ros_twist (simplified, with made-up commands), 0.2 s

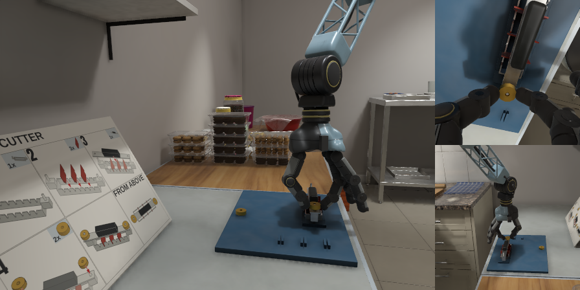R 681 -92 73, 2 8 -100, -98 18 0, 21, tips 0 -23 175, 30 95 176, 0 21 178, -30 94 177. Camera 1005 537 334, -16 -97 -19, -99 17 -2

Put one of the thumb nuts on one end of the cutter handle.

twist: {linear: {x: 0.000, y: 0.003, z: 0.002}, angular: {x: -0.01, y: -0.01, z: -1.65}}
gripper: {position: 0.006}
thumb: {thumb_x: 0.000, thumb_y: 0.000, thumb_z: 0.000}
index: {index_x: 0.000, index_y: 0.000, index_z: 0.000}
middle: {middle_x: 0.000, middle_y: 0.000, middle_z: 0.000}
ring: {ring_x: 0.000, ring_y: 0.000, ring_z: 0.000}
